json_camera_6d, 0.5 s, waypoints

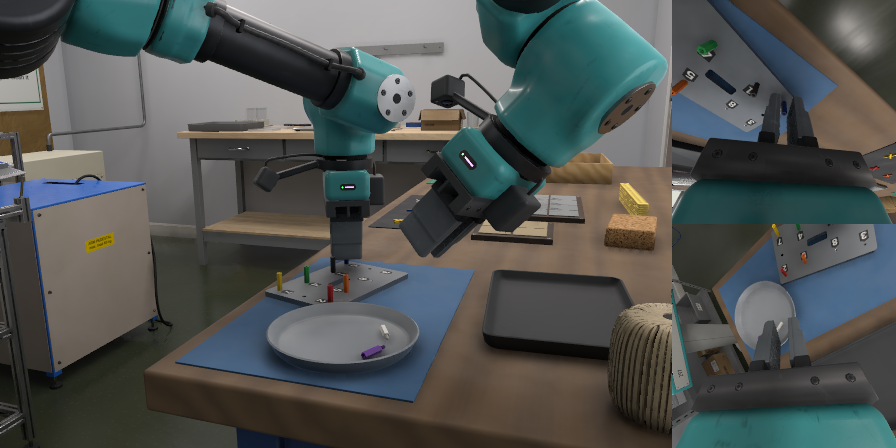R 84 9 536, -60 65 47, 65 5 76, 14. L 13 30 753, 2 98 22, -5 -22 97, 13. Camera 224, -2 -98 -22
{"right": {"position": [0.084, 0.009, 0.536], "rotation": [-0.471, -0.754, 0.458, 0.651, 0.054, 0.757], "gripper": 0.014}, "left": {"position": [0.013, 0.030, 0.753], "rotation": [-0.998, 0.028, -0.047, -0.053, -0.219, 0.974], "gripper": 0.013}}

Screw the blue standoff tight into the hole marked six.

{"right": {"position": [0.084, 0.009, 0.536], "rotation": [-0.470, -0.754, 0.459, 0.651, 0.054, 0.757], "gripper": 0.013}, "left": {"position": [0.013, 0.030, 0.753], "rotation": [-0.992, -0.010, 0.123, 0.122, -0.222, 0.967], "gripper": 0.006}}
